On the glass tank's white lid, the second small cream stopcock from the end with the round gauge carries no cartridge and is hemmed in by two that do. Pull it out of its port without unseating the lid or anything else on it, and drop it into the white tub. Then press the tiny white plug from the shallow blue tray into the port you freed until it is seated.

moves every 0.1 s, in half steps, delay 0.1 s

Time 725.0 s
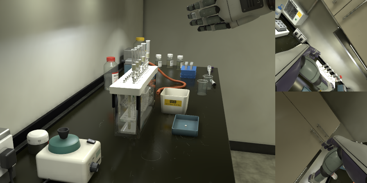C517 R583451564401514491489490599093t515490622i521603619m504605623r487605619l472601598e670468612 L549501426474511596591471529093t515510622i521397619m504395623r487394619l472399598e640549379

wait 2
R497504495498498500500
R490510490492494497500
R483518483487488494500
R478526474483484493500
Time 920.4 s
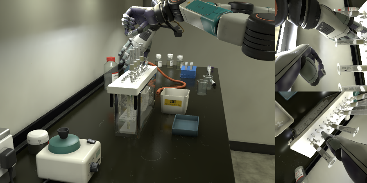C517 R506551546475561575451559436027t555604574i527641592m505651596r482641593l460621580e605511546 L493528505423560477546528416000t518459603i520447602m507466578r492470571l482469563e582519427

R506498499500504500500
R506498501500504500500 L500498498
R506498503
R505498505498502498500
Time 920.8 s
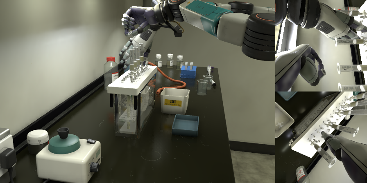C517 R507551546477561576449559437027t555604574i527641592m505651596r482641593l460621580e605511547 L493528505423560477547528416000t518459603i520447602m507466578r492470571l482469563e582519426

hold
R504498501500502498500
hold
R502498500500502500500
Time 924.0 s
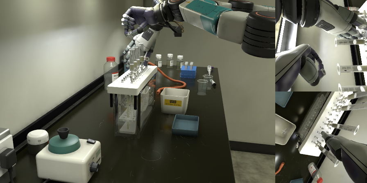C517 R514551546496563578437559449027t555604574i527641592m505651596r482641593l460621580e605509548 L493528505423560477547528416000t518459603i520447602m507466578r492470571l482469563e582518426

R504500501
R504500499
hold
R502498500 L502498500
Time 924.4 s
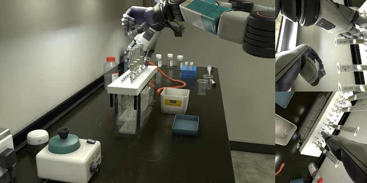C517 R515551546496563578437559449027t555604574i527641592m505651596r482641593l460621580e606509549 L493527505423560477547528416000t518459603i520447602m507466578r492470571l482469563e583518426

Ri500500499
R500500502 L500500502
hold
R502498498
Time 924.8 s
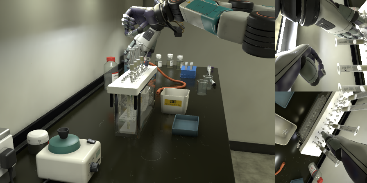C517 R515551546496563578437559449027t555604574i527641591m505651596r482641593l460621580e606509549 L493528505423560477546528416000t518459603i520447602m507466578r492470571l482469563e583518426

R505498497500500502500
R507498495
R509498496502500502500
R509500496
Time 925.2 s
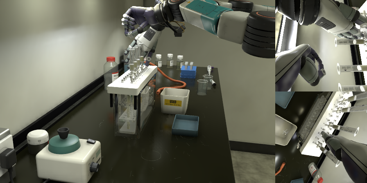C517 R516551546495563578436558449027t555604574i527641591m505651596r482641593l460621580e606509551 L493528505423560477546528416000t518459603i520447602m507466578r492470571l482469563e582518426

R509500496500500502500
R509500496500500502500i501500500
R509500498501500504500i501500500 L500498500
R509500498i501500499
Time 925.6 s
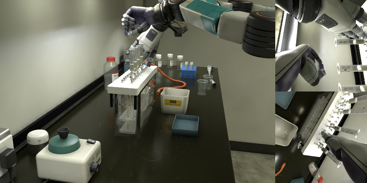C517 R517551545494562578435557450027t555604574i527641592m505651596r482641593l460621580e607509554 L493528505423560477547528416000t518459603i520447602m507466578r492470571l482469563e582518426

R509498496501502504500i500500499
R507498497501504504500
R504500499500502502500
hold
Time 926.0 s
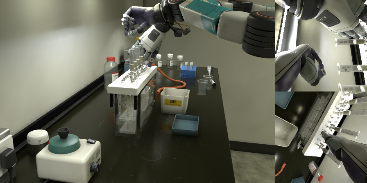C517 R519551545494561579432555452027t555604574i527641591m505651596r482641593l460621580e608509557 L493528505423560477546528416000t518459603i520447602m507466578r492470571l482469563e582518426

hold
R500498498
R502498498
R506500499
R508500501502500502500
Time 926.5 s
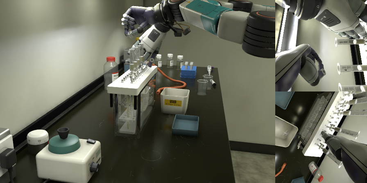C517 R519552544494562579432555451027t555604574i527641591m505651596r482641593l460621580e608509557 L493528505423560477547528416000t518459603i520447602m507466578r492470571l482469563e582518426

R508500501
R508498501500498502500
R508498499500498502500
R508500499502498502500
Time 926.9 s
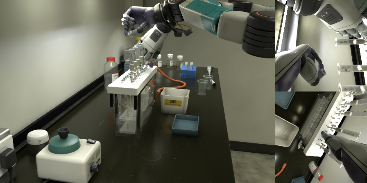C517 R520552545492561579432555451027t555604574i527641591m505651596r482641593l460621580e609509560 L493528505423560477546528416000t518459603i520447602m507466578r492470571l482469563e582518426

R508500499502498502500
R506500499500500502500
R504498499
hold
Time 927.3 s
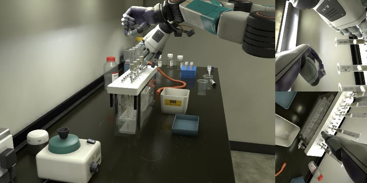C517 R522552544491561579431554451027t555604574i527641591m505651596r482641593l460621580e610508562 L493528505423560477546528416000t518459603i520447602m507466578r492470571l482469563e582518426

hold
hold
hold
R502500500 L502500500
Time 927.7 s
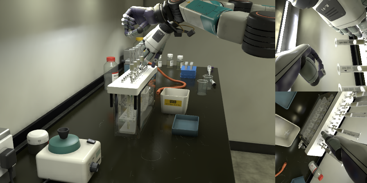C517 R522552545491561579431554451027t555604574i527641591m504651595r482641593l460621580e610508562 L493528506423560477546528416000t518459603i520447602m507466578r492470571l482469563e582518426

R500500498 L498500498
R501500496500502500500
R503500494500506500500
R503500492500508500500
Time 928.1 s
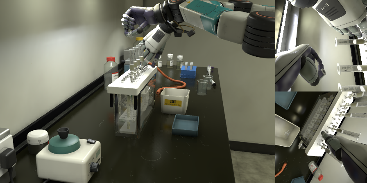C517 R522552544491561579431553451027t555604574i527641591m504651596r482641593l460621580e610508562 L493528505423560477547528416000t518459603i520447602m507466578r492470571l482469563e582518426

R505498493500510500500
R509498496500508500500
R509498498
R506498501
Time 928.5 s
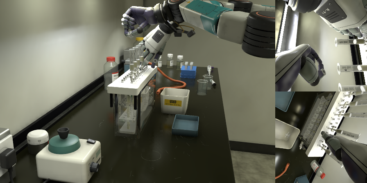C517 R523552543496561579428554456027t555604574i527641591m504651596r482641593l460621580e609508560 L493528505423560477547528416000t518459603i520447602m507466578r492470571l482469563e582518426

R504500503500496500500
R504500503500494500500
R506500503500494500500
R506498501500494500500
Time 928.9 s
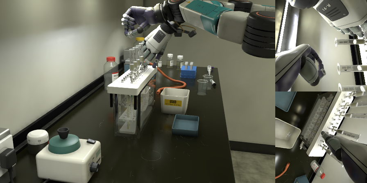C517 R524552543494561579429554454027t555604574i527641591m504651596r482641593l460621580e610508563 L493528505423560477546528416000t518459603i520447602m507466578r492470571l482469563e582518426

R504498501
R504498501500498500500
R509498498
hold
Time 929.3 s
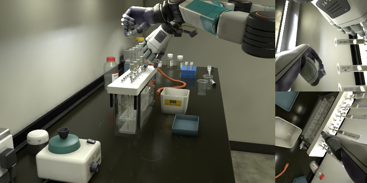C517 R524552543492561579431554452027t555604574i527641592m504651596r482641593l460621580e610508564 L493528505423560477547528416000t518459603i520447602m507466578r492470571l482469563e583518426

R505500497i501500500 L500500500
R504500499 L500500502
Ri502501499
hold
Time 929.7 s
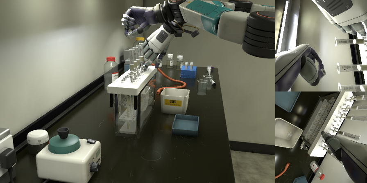C517 R526552543492561579431554452027t555604574i526640593m504651596r482641593l460621580e610508565 L493528505423560477546528416000t518459603i520447602m507466578r492470571l482469563e583518426

hold
hold
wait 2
R500500498
R498500498
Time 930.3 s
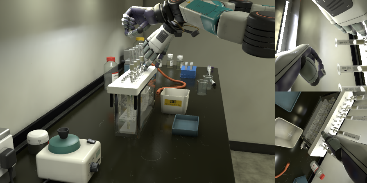C517 R526552543492561579431554452027t555604574i527641592m504651596r482641593l460621580e610508565 L493528505423560477546528416000t518459603i520447602m507466578r492470571l482469563e582518426

Ri499500500
L500500500
Ri499500500
hold
R504498499i500500499
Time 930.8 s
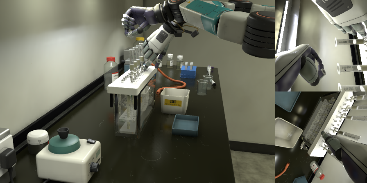C517 R525552543492561579431554452027t555604574i526640593m504651596r482641593l460621580e610508564 L493528505423560477547528416000t518459603i520447602m507466578r492470571l482469563e582518426

R506498499
R506498499
R509498498
Re504490503
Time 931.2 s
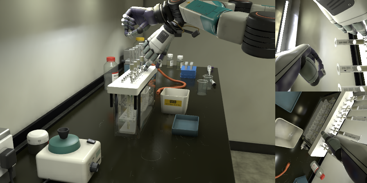C517 R527552543492561579431554452027t555604574i526640592m504651596r482641593l460621580e611508565 L493528506423560477546528416000t518459603i520447602m507466578r492470571l482469563e582518426

R504498499i500500501 L500498500e500502502
R504500499 L498498498
R504502499 L500504498
R502492500i501500500
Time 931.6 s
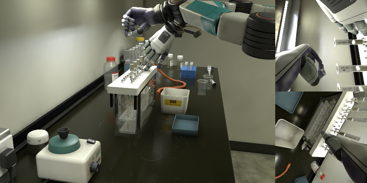C517 R527552542492561579431554452027t555604574i526640592m504651596r482641593l460621580e611508566 L493528505423560477547528416000t517459603i520447602m507466578r492470571l482469563e582518426

R504490499
R504478503500498500500
R509468504500498502500e506478509 L502500502
R532468502498504512500e520476534
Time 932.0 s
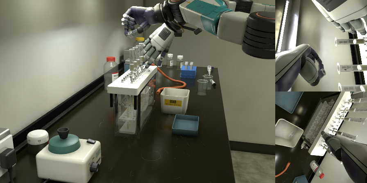C517 R528549543491561579431553451027t555604574i527640592m504651596r482641593l460621580e611507566 L493528505423560477547528416000t517459603i520447602m507466578r492470571l482469563e582518426

R554476496494510519500
R556490494490516523500 L501498504498502500500
R546502492485520524500 L497500506498506500500
R538514493481520523500 L495502505498508500500
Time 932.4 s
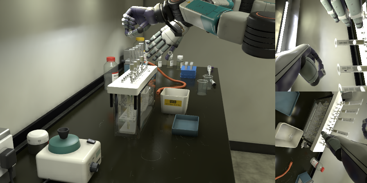C517 R538545542488564576420539455027t555604574i527640592m504651596r482641593l460621580e616504575 L493528506423560478545527415000t517459603i520447602m507466578r492470571l482469563e582518427

R536516492480520523500 L497502506498508500500
R536516492480522523500 L501498508498508502500
R534518494480522523500 L498500510498510500500
R530520493480520523500 L494504513498512500500
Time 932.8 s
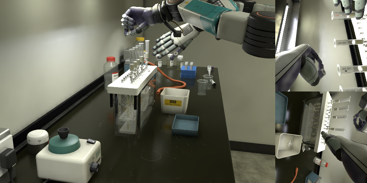C517 R546549539487573567408517464027t555604574i527640592m504651596r482641593l460621580e621508583 L492528507422559481540525412000t517459603i520447602m507466578r492470571l482469563e583518427

R530516491480520523500 L493504515496512499500
R526508491481520523500 L497502514496512499500
R518504489481518525500e510514514 L498500510498510500500
R511502484481514527500 L495502507498510500500
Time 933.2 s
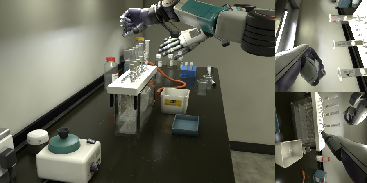C517 R551552538483580558403495478027t555604574i527640592m504651596r482641593l460621580e624513587 L491529511421559487532523408000t517459603i520447602m507466578r492470571l482469563e582517428

R507498483481514527500 L495504507498510500500
R507496485481514527500 L497500508498510500500
R505496485480512529500 L497502508498508500500
R505496483480512529500 L497502508498508500500
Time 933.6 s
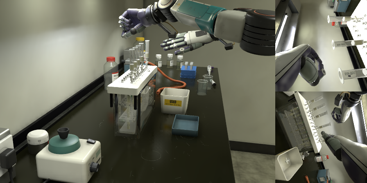C517 R553552534471583548404472491027t555604574i527640592m504651596r482641593l460621580e625517589 L489530513420559492525521406000t517459603i520447602m507466578r492470571l482469563e582517429

R505494485481514527500 L497502508498508500500
R503494484483512525500 L499500506498508500500
R503496484484510521500 L499500506498506500500
R505498487486510520500e496514491 L499500506498506500500e499490504
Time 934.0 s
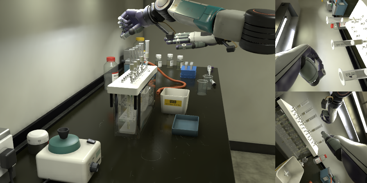C517 R553551530458582539412453505027t555604574i527640592m504651596r482641593l460621580e624523588 L488530514420560495520520404000t517459603i520447602m507466578r492470571l482469563e582516431

R504498489488510518500e495512493 L499500506498506500500
R504498491489508516500e494512489 L497500504498506500500
R502500490491506515500 L497502504
R501498494494504511500 L497500504500504500500
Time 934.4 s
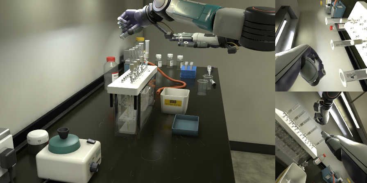C517 R553551527450579534420442516027t555604574i527640592m504651596r482641593l460621580e623526586 L488531516420560498516518403000t517459603i520447602m507466578r492470571l482469563e582515432

R503498494494504509500 L501498504500504500500
L502500502
hold
hold
